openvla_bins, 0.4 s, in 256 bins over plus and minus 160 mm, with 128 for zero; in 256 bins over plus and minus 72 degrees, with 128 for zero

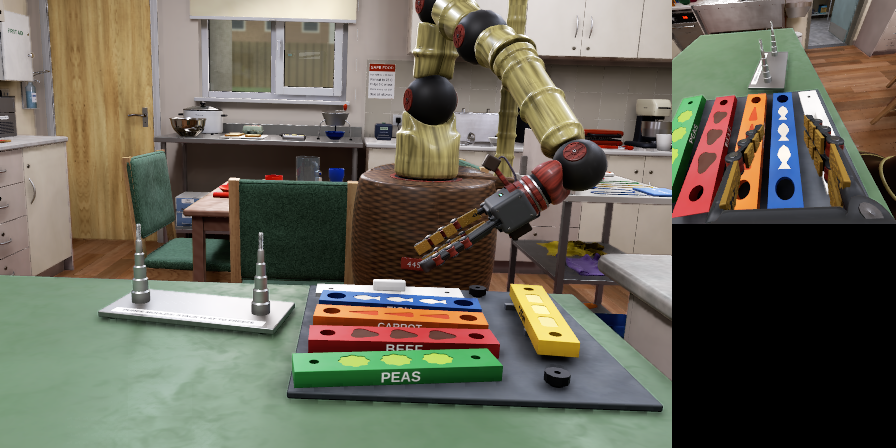R 160 54 1020, -82 53 19, 10 -19 98, 65. Base. Camera 363, 3 -98 -20

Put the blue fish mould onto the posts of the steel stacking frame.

127 169 136 128 128 128 125 128 128 128
